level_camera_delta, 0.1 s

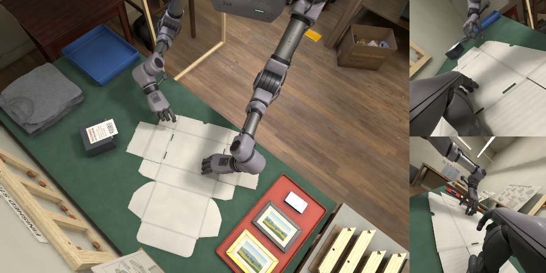R -126 999 558, 26 90 -36, 42 -44 -79, 33, tips 15 14 111, 24 79 112, 5 44 74, -11 40 66, -27 37 60. L 91 1032 352, -2 100 -1, 95 2 -31, 96, tips 16 9 123, 26 -106 124, 5 -107 125, -16 -106 122, -40 -102 103. Base. Camera 1047, 3 90 43, 100 -3 0

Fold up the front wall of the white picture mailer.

R500501502500500500501t500500500i500500500m500500499r500500500l500500500 L504512504500499495489t500499500i500500500m500507502 B500500500
